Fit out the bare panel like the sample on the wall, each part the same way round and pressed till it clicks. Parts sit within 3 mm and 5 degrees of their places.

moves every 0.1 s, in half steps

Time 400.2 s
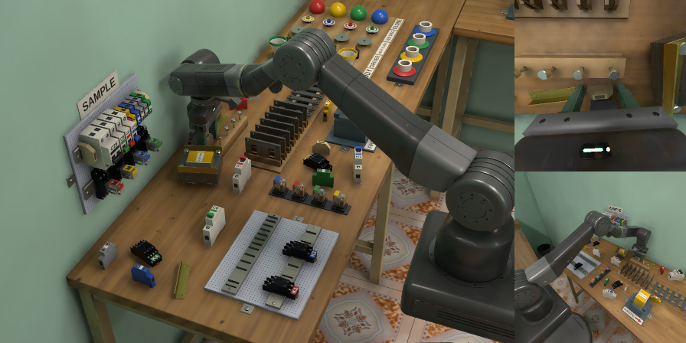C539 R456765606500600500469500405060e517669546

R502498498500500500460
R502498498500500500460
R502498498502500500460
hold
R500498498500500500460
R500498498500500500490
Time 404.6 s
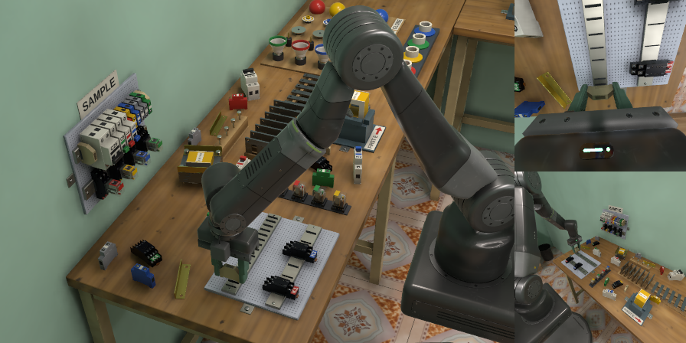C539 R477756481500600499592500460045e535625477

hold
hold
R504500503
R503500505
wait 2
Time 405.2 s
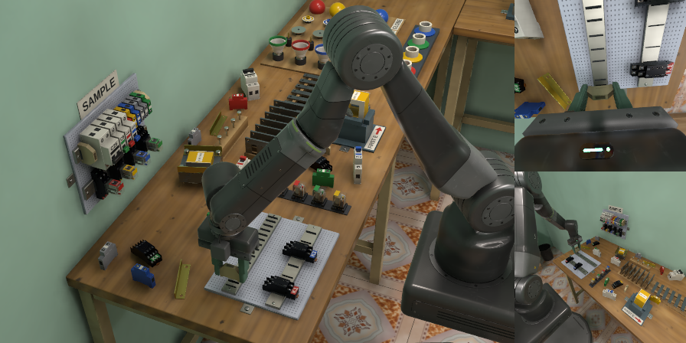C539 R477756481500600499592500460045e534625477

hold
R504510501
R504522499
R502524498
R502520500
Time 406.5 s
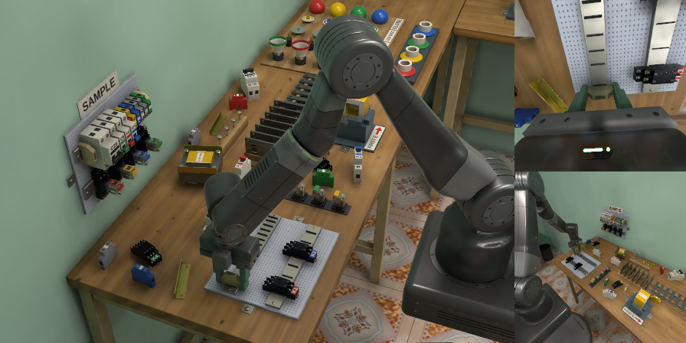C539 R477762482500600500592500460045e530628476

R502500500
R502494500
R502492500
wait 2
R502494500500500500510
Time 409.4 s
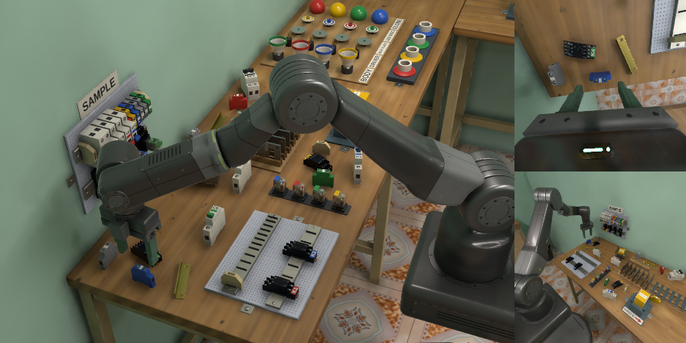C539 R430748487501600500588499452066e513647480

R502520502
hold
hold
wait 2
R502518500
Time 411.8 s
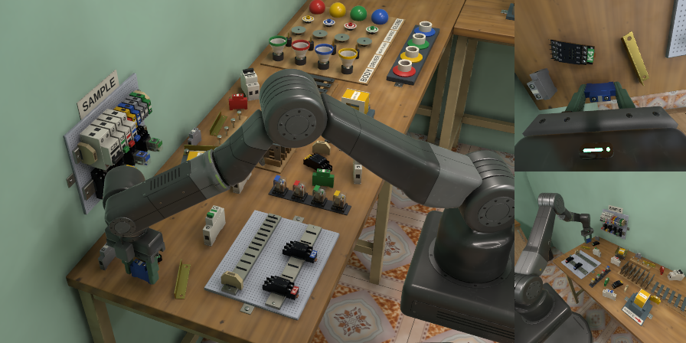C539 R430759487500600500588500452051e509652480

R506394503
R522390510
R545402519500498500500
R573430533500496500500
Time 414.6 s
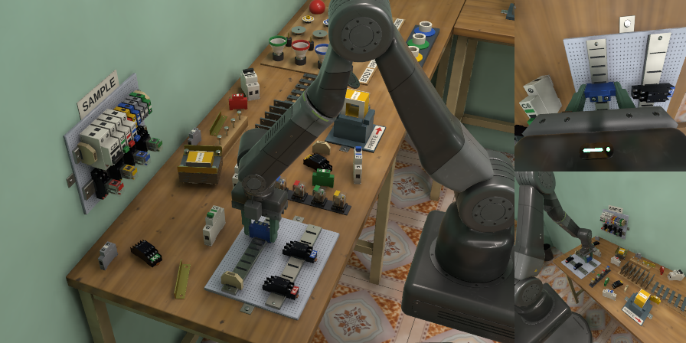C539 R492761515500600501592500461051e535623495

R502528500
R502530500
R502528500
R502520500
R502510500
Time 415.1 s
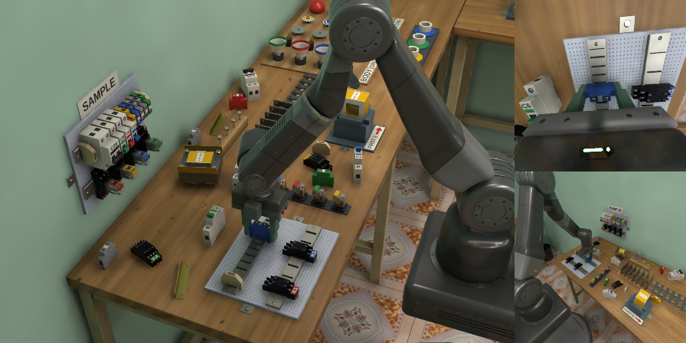C539 R492761515500600501592500461051e535624495

R502502500
R502494500
R502492500
hold
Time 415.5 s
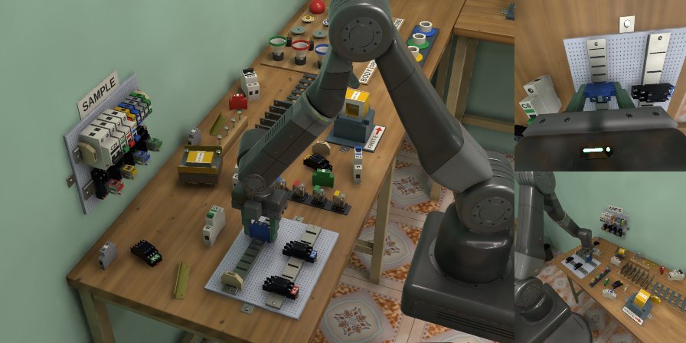C539 R492761515500600501592500461051e536623495

hold
R500494500502500500510
R500496500502500500508
hold
hold
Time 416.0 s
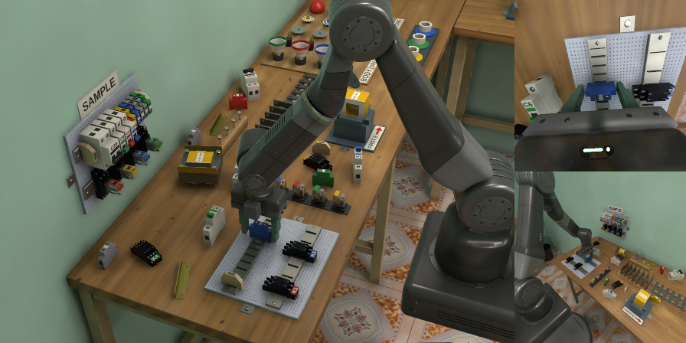C539 R491761515500600501592501461059e536623495

hold
hold
hold
R504500501
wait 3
R502472500
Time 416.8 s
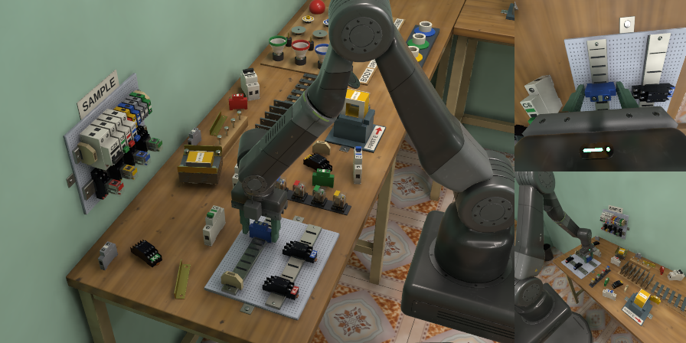C539 R492761515500600502592501461059e536623495

R502442500
R507410507500502500500
R514392521500504500527
R530406553500508500500
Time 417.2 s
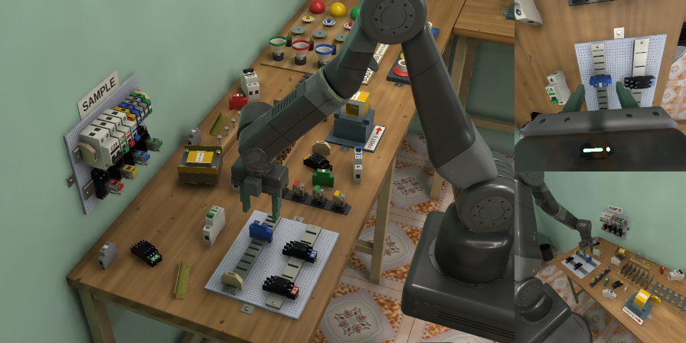C539 R493743517500600502591501459059e550614495

R547434583498514500500
R556466601498516500500
R562490608500516500500
R564500610500518498500
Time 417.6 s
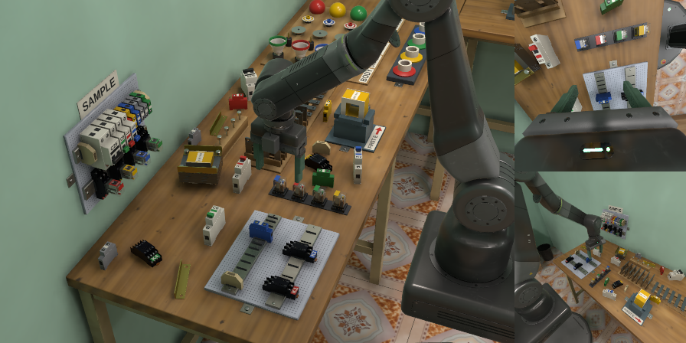C539 R504734538500600500586500449086e560610503

R564502610500518500500
R562502610500518500500
R562504610502518500500
R562516608502516498500
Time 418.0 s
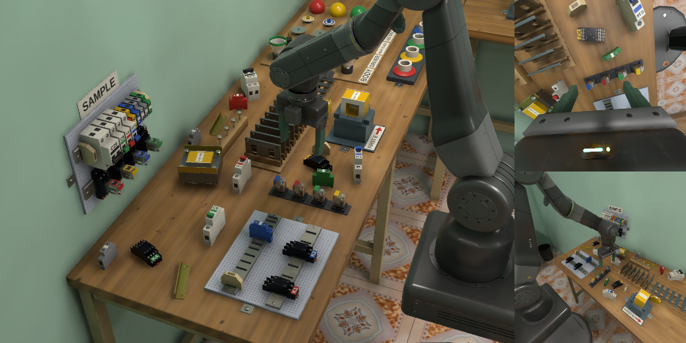C539 R517734563500600500578500438086e563611514

R558534601500516498500
R542566576500512500500
R527588548502508500500
R514576521
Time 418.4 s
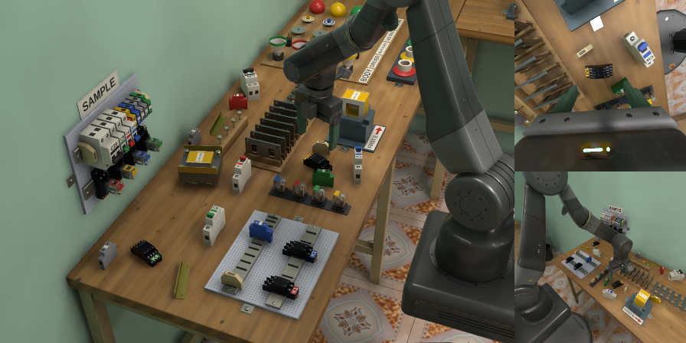C539 R526744579500600499573500431086e558618529

R505550505
R502524498
hold
hold
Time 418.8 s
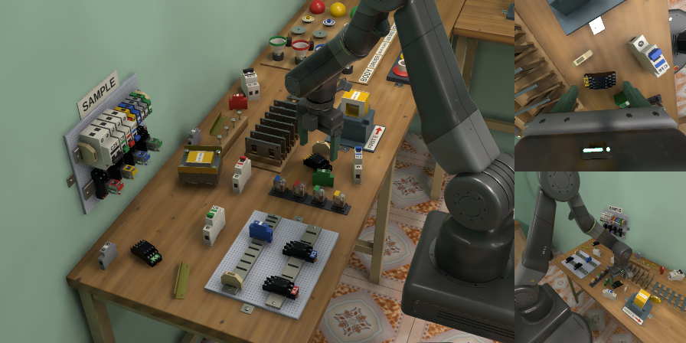C539 R527754581500600500572500431086e555621533

hold
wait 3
R499498496
hold
hold
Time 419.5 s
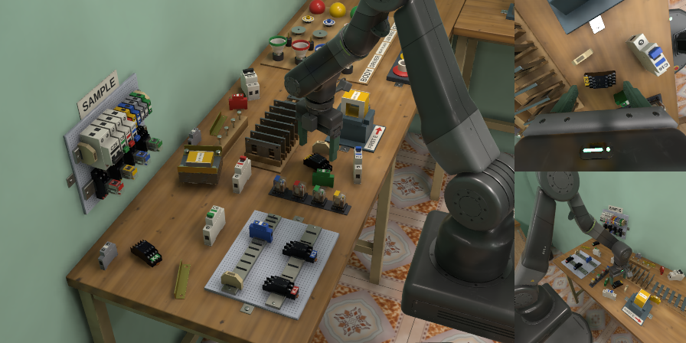C539 R527754581500600500572500431086e555621532

hold
R500514498
R500530498
R500540498
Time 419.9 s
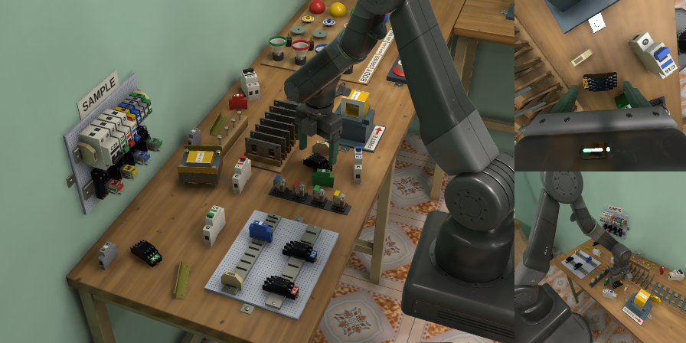C539 R527758581500600500572500431086e553623534

R500544498
R500536498
R502522498500500500460
R502510498500500500460
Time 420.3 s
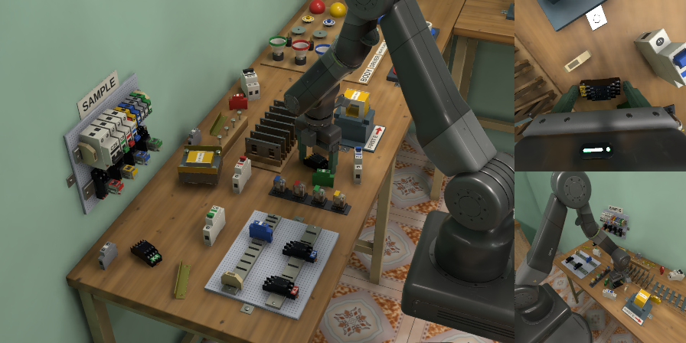C539 R527765581500600500572500431086e549627538

R502504498500500500460
R500500498500500500460
R500500498500500500490
R500500498502500502490
R500500498500500500490
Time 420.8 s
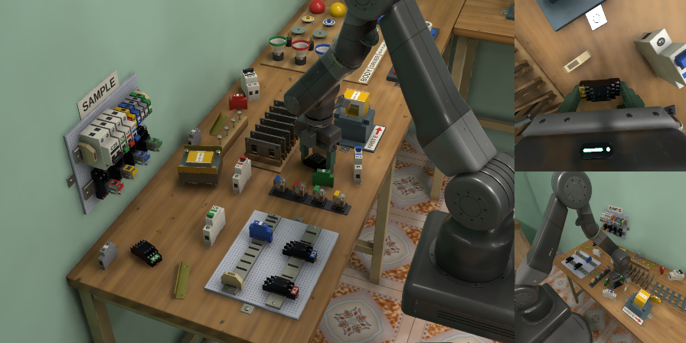C539 R527766581500600500572500431071e549628538

R500500498500500500500
R500500498
hold
hold
R502476498
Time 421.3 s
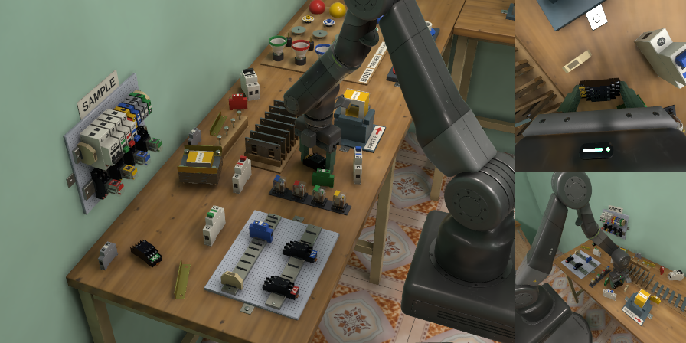C539 R527766581500600500572500431071e549628538

R503448496
R501414496
R499390494500504500500
R496386479500518500500
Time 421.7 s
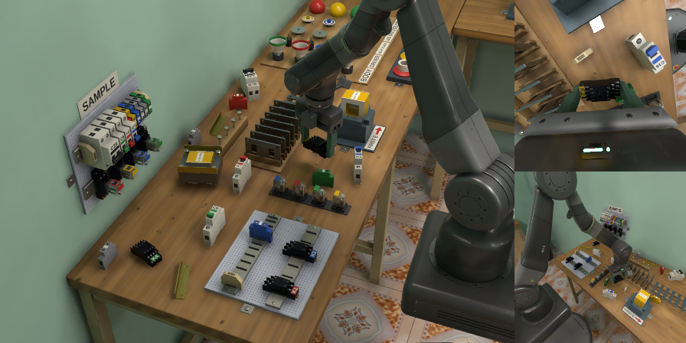C539 R527752581500600500572500430071e558618529

R492400460500534500500
R485436432500556500500
R481470411498576500500
R478490402498584500500
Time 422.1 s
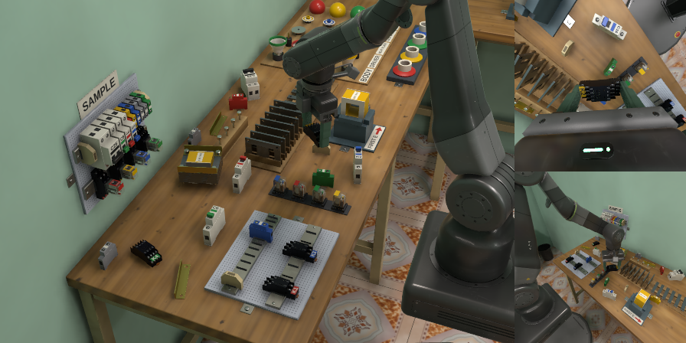C539 R524733567500600500537500407071e566610515

R479496400498588500500
R479500400500588500500
R479500400500586502500
R479500400498586502500
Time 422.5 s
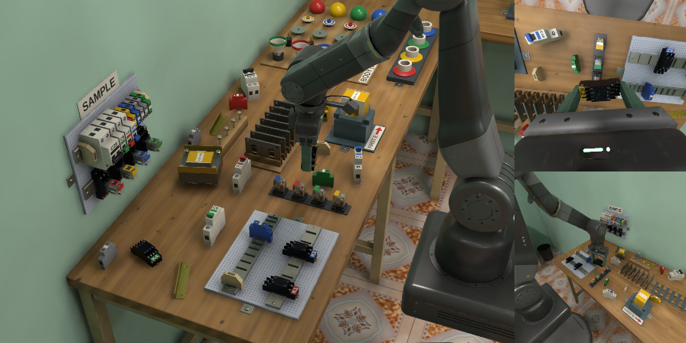C539 R519733544500600501471501404071e569607504

R478500402498588502500
R478500402498588500500
R479500400498588500500
R476500402500588502500
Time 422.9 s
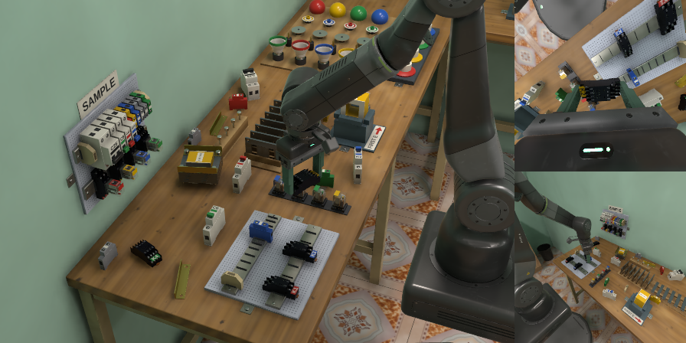C539 R514733522501600500418501443071e571606496

R478500402500586502500
R478500402498586502500
R476504404498586502500
R478528412498578502500
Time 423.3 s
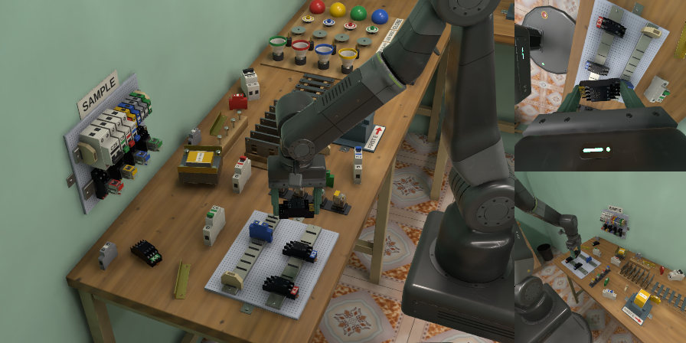C539 R510733501500600501400500506071e571606489

R484558426498566502500
R489582453498542500500
R494594478500520500500
R497576493
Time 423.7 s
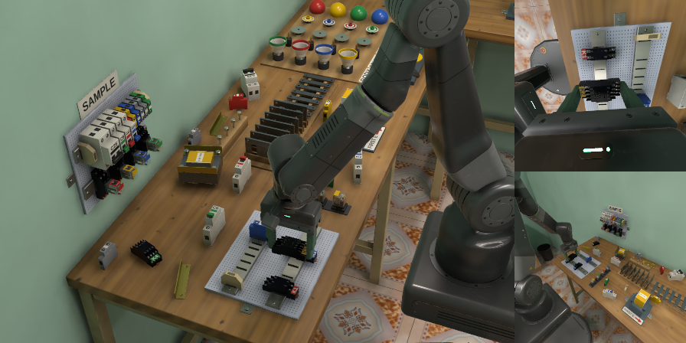C539 R507750489500600501408500539071e555612482

R500546500
R502520502
hold
hold
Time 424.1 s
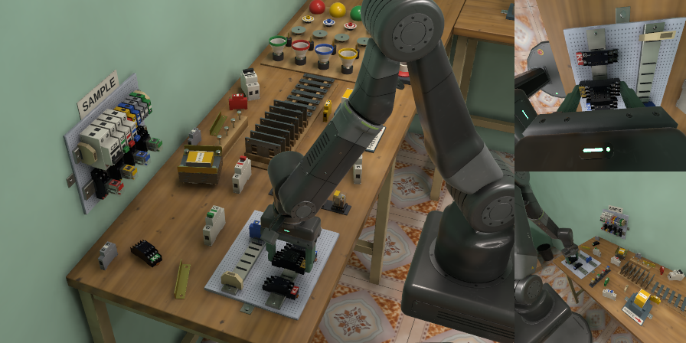C539 R507756489500600500408500540071e549615481

hold
hold
hold
R502500502
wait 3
R502510502500502500500
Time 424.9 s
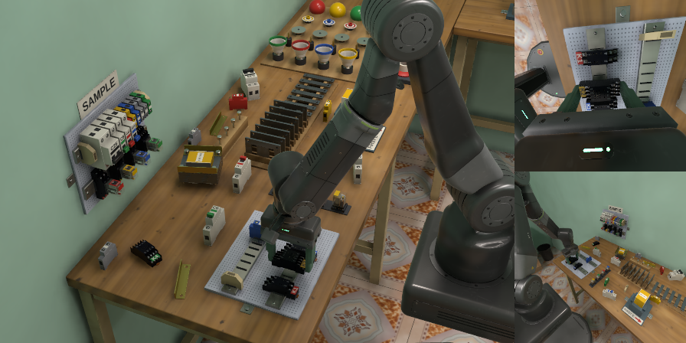C539 R507757489500600500408500540071e549615481

R504522503
R502524500
R502522500
R502520500
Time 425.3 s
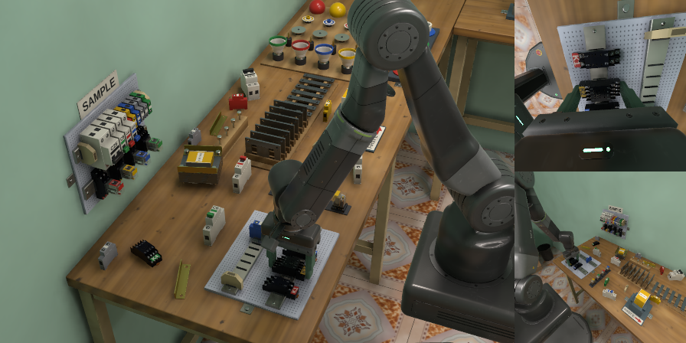C539 R507762490500600501408500540071e544618480

R502520500
R502522500
R502528500
R502530500
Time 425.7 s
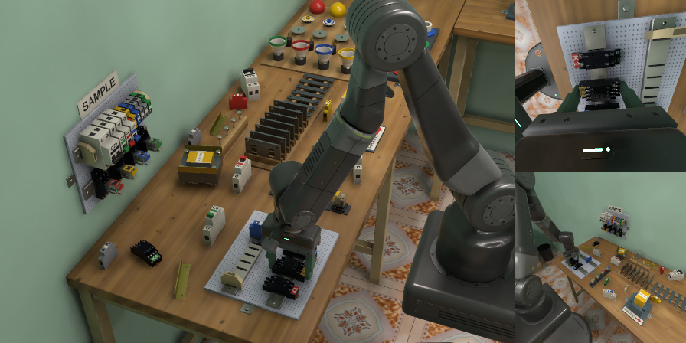C539 R507762490500600500408500540071e542619480

R502528500500500500500
R498500500
hold
hold
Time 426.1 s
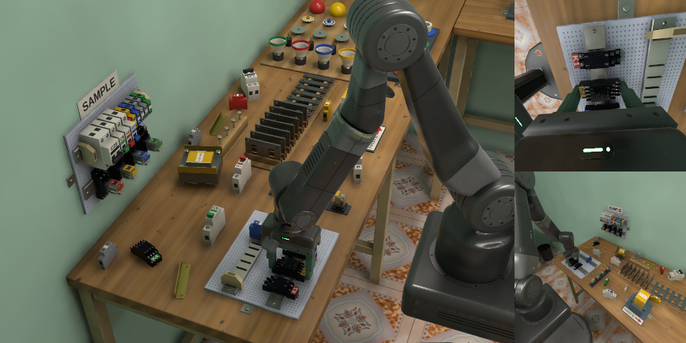C539 R507762490500600500408500540071e543619480

hold
hold
R498496500
R498492500
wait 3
R498496500500500500510
R498498500500500500508
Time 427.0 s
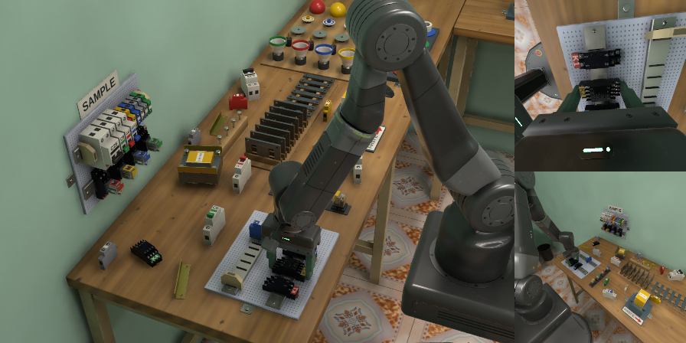C539 R507762490500600500408500540071e543619480

hold
R498500500
hold
hold
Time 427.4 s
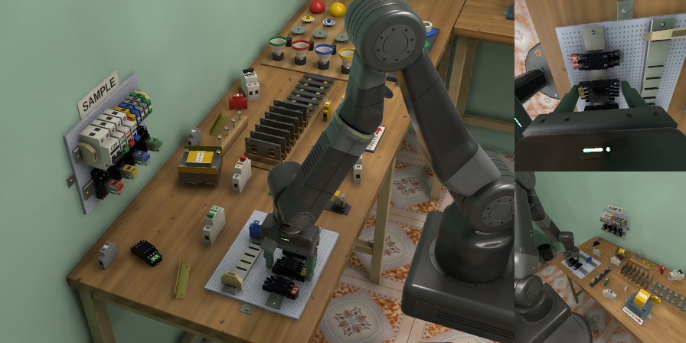C539 R507763489500600500408500540079e543619480

hold
hold
R502474502
R502446502
R503416505
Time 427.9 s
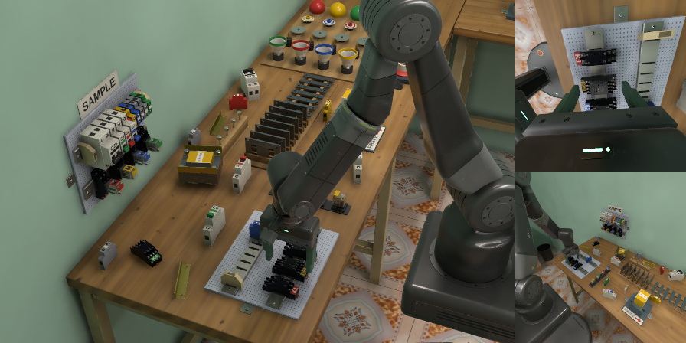C539 R507755490500600500408500540079e548616481

R505396515500500500481
R514402545500498500500
R520422575
R524454598500498500500
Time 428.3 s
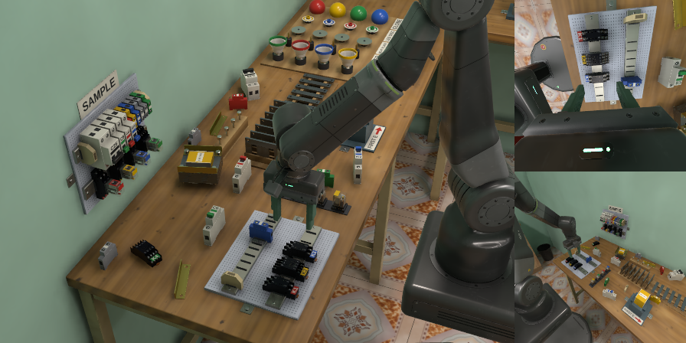C539 R510735502499600500408499539060e568607488

R525482611500496500500
R526498617500496498500
R528502620502496498500
R530502620502496500500
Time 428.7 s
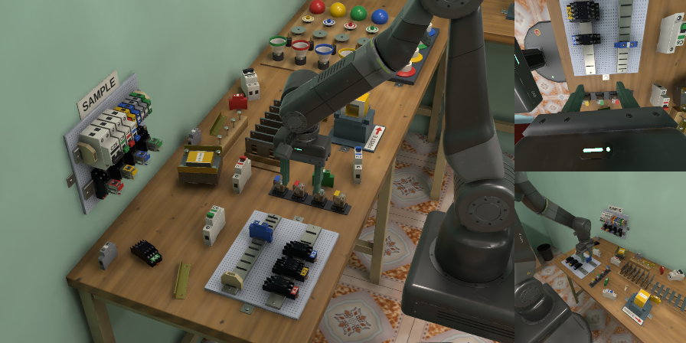C539 R515734527500600500407500536060e570606497

R530502618502496500500
R528502618502496498500
R528502620502496498500
R528502620500496500500
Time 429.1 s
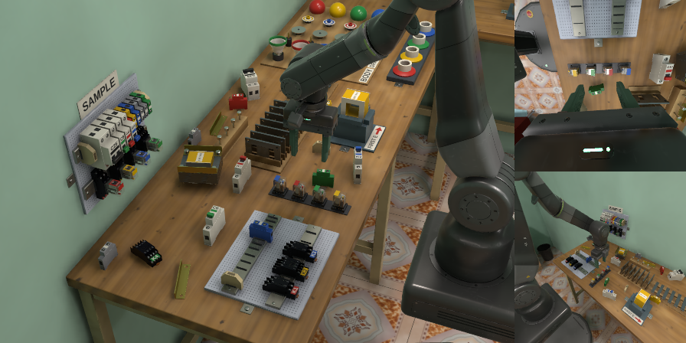C539 R521734554500600499406500534060e568608507

R528502618500496500500
R528502618502496498500
R530504618502496498500
R528516616502496498500
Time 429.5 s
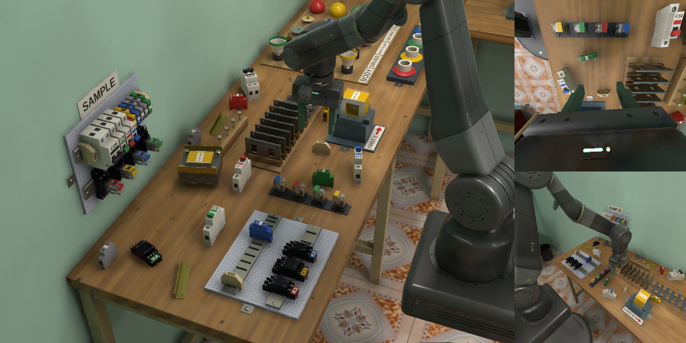C539 R526735580500600499405500531060e565613521

R526534607502496500500
R519562581
R512580551
R506568524502498498500
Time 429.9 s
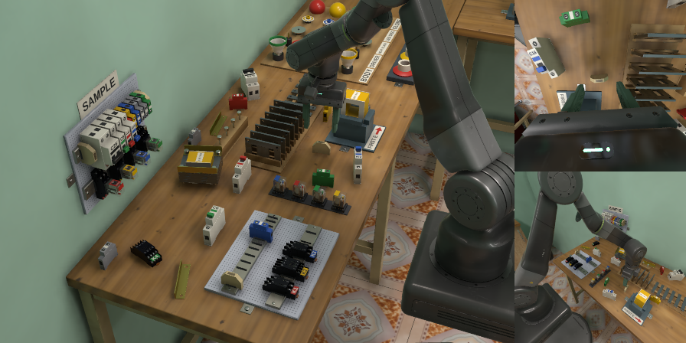C539 R529746595500600499404500529060e559621537

R503544505
R503520496
hold
R500500498
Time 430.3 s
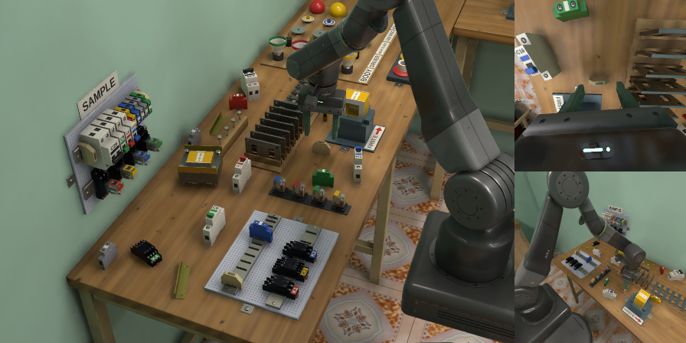C539 R530752596500600500404500529060e557624540

hold
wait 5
R501498496
hold
hold
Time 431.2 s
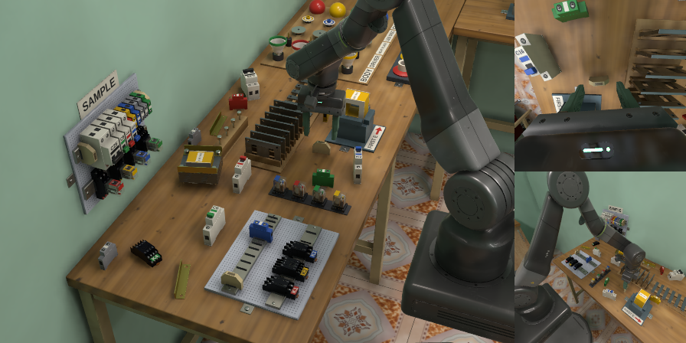C539 R530753596500600500404500529060e556624540

hold
R505514497
R507532497
R504544499500502502500
R502546498
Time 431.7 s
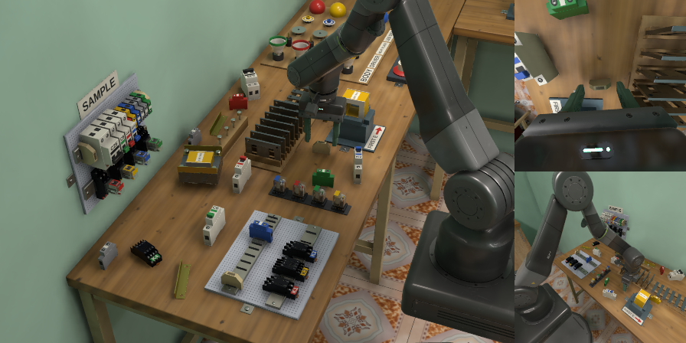C539 R530759596500600500404500529060e554627543

R502536498500500500500
R502524498500500500460
R500512498500500500460
R501504496500500500460
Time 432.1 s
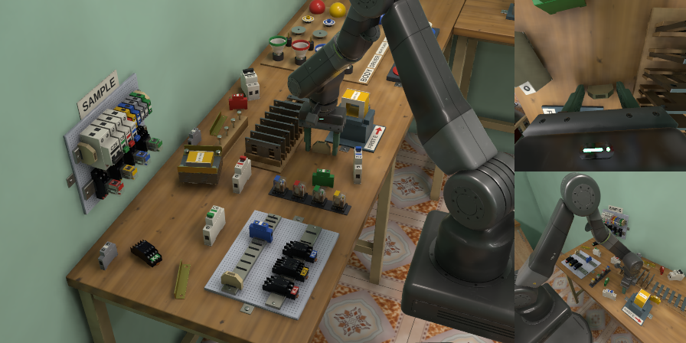C539 R530765596500600499404500529060e552631547

hold
R500498498502500500460
R500498498502500500490
R502498498500500500490
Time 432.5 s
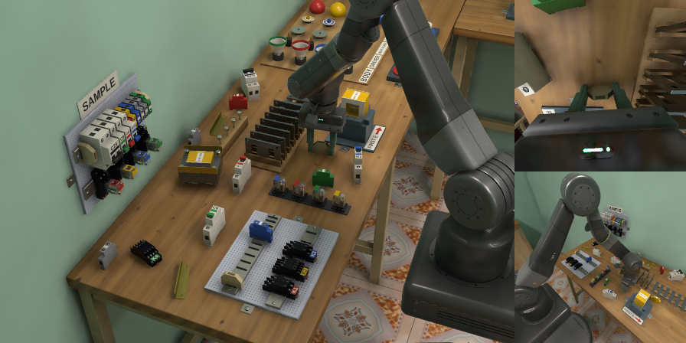C539 R530765596500600500404500529045e552631546

R502498498500500500490
hold
hold
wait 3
R500474498
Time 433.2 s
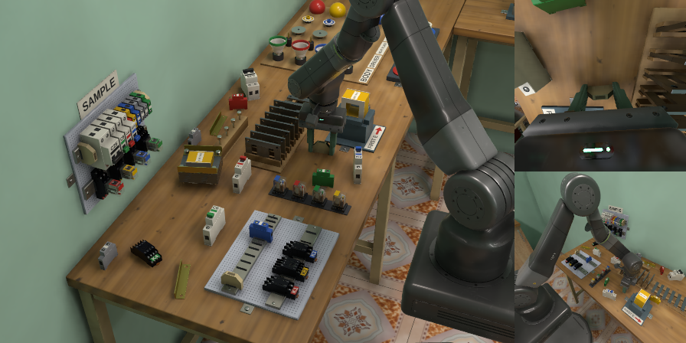C539 R531765596500600500404500529045e552631546

R500444498
R501412496
R498392491
R487390471
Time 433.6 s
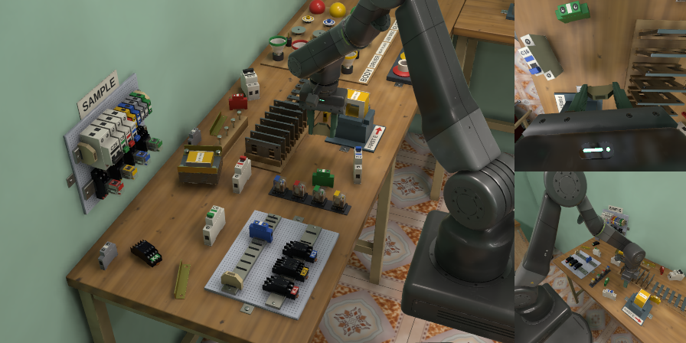C539 R530748595500600500404500529045e559622538

R474404446500502500500
R459436419498504500500
R450468401498504500500
R446490392500506500500
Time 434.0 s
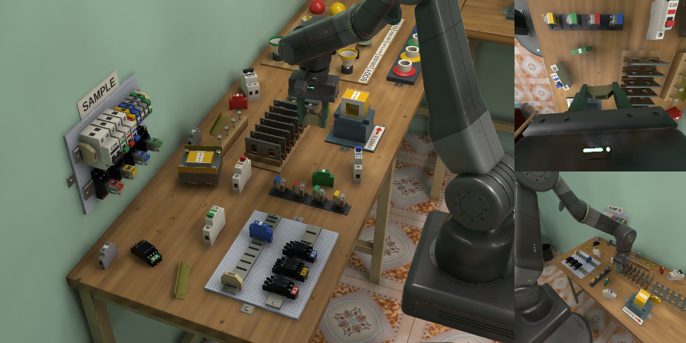C539 R522733579500600500405500532045e563613522

R446496390500506500500
R446498390500504502500
R446500392498504502500
R446502392498506502500
